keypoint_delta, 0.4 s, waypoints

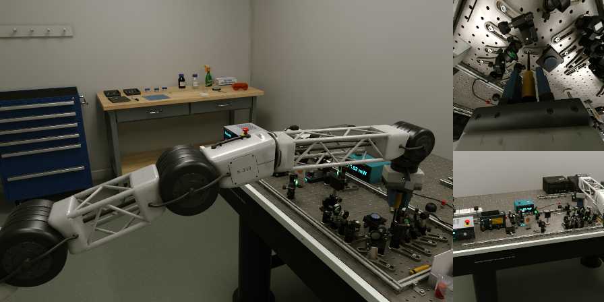R 504 491 895, 0 100 0, -99 0 13, 28. Camera 618, 0 35 94, 100 0 0

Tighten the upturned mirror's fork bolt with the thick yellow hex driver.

R500500500490499537510499465
